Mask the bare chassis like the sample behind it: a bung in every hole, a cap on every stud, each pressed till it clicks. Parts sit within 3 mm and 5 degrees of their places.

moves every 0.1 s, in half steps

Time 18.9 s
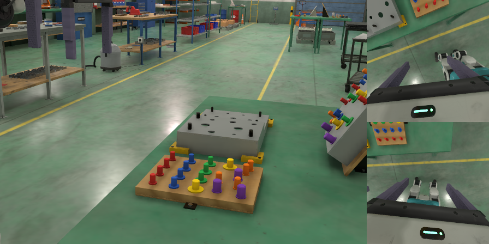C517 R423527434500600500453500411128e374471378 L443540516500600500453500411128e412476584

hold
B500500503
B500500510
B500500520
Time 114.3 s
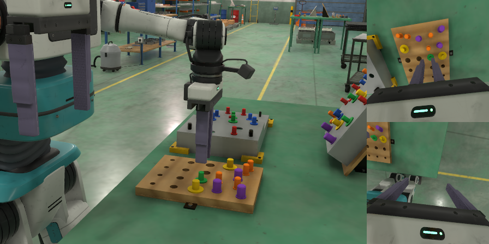C517 R455546397500600500472500404128e399503353 L513589465500600501472501404023e513527540

L495514487
L499504496
hold
hold
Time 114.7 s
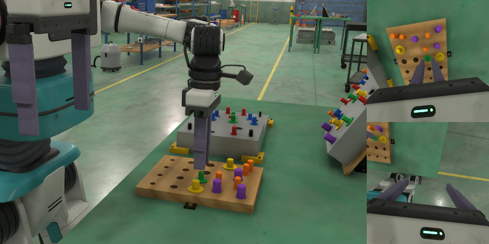C517 R455546397500600500472500404128e399503353 L512591463500600500472500404023e513528538

L500520500
L500538500
L500534500
L500522500500500500477
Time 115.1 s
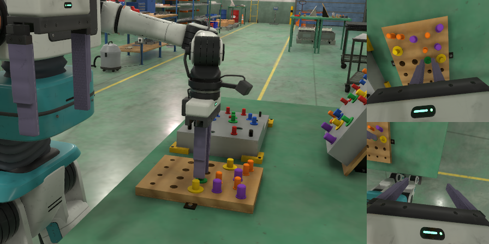C517 R455546397500600500472500404128e399503353 L512596463500600500472500404023e512530538

L500512500
hold
hold
hold
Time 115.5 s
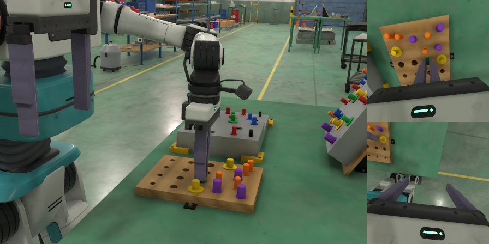C517 R455546397500600500472500404128e399503353 L512598463500600500472500404009e512531538

hold
hold
L500502500
hold
L500500500
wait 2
L500482500
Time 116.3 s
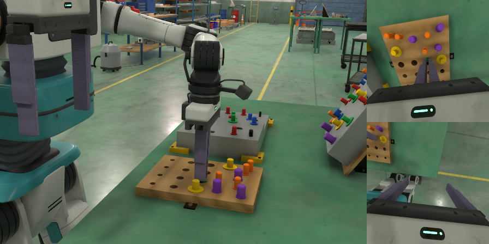C517 R455546397500600500472500404128e399503353 L512598463500600500472500404007e512531538

L501464504
L503450523
L507444544
L513448568
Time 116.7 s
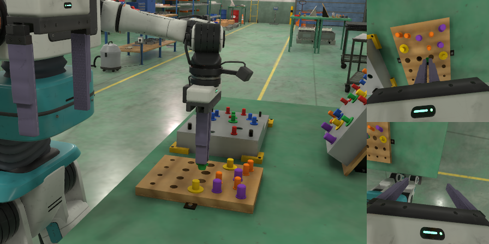C517 R455546397500600500472500404128e399503353 L513588468500600500472500404007e513526543

L514458584
L516468593
L516476595
L515480597
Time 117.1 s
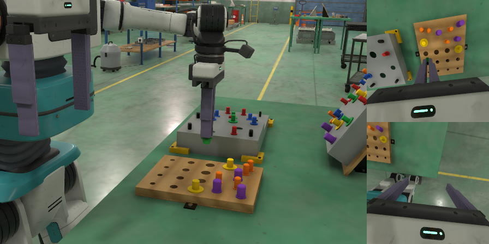C517 R455546397500600500472500404128e399503353 L516580488500600499472499404007e512522563

L515484597
L517490597
L515496597
L515502589
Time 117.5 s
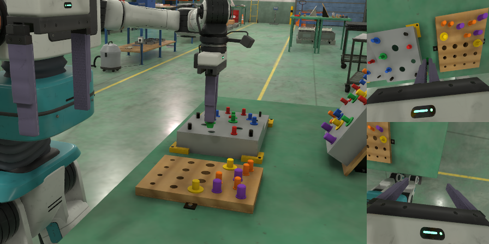C517 R455546397500600500472500404128e399503353 L520578510500600499472499404007e505521583

L513506576
L510514553
L506518532
L503512515
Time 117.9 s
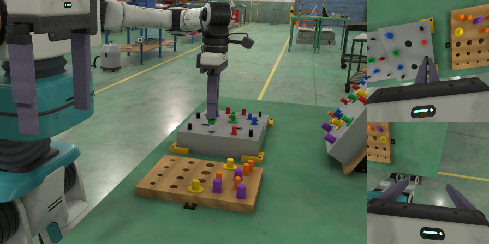C517 R455546397500600500472500404128e399503353 L522580522500600500472500404007e498521593

hold
hold
hold
L500512500
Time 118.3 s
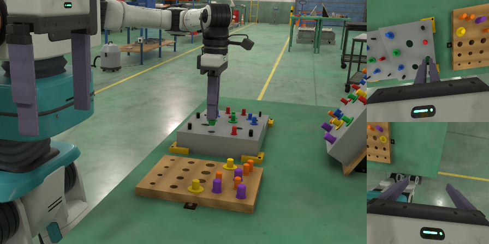C517 R455546397500600500472500404128e399503353 L522581523500600500472500404009e498521593

L500524500
L500526500
L500524500
L498524500
